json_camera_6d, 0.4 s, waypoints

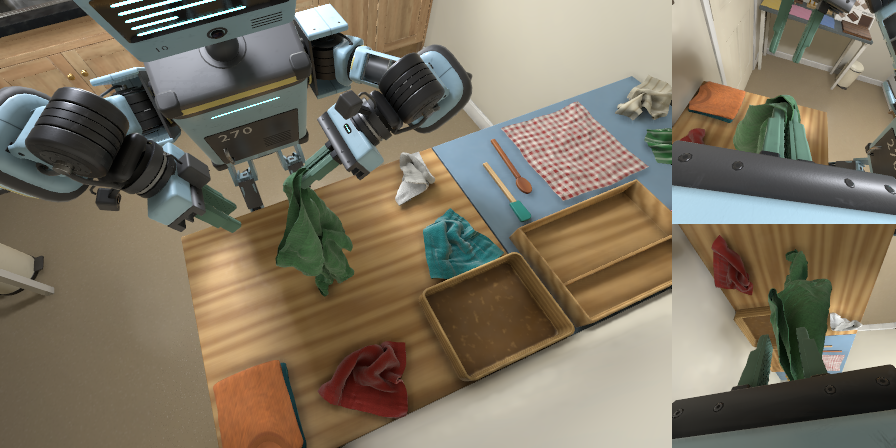R -168 -13 498, 48 39 78, -37 -72 58, 30. L -52 -75 516, -77 56 31, -41 -80 44, 3. Base. Camera 1704, -5 -47 -88
{"right": {"position": [-0.168, -0.013, 0.498], "rotation": [-0.795, 0.570, 0.207, -0.367, -0.724, 0.585], "gripper": 0.030}, "left": {"position": [-0.052, -0.075, 0.516], "rotation": [-0.498, -0.206, -0.843, -0.408, -0.801, 0.437], "gripper": 0.003}, "base": [0.000, 0.000, 0.000]}

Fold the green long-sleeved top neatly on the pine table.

{"right": {"position": [-0.168, -0.013, 0.498], "rotation": [-0.796, 0.570, 0.206, -0.367, -0.724, 0.584], "gripper": 0.045}, "left": {"position": [-0.052, -0.075, 0.516], "rotation": [-0.497, -0.207, -0.843, -0.408, -0.801, 0.437], "gripper": 0.005}, "base": [0.000, 0.000, 0.000]}
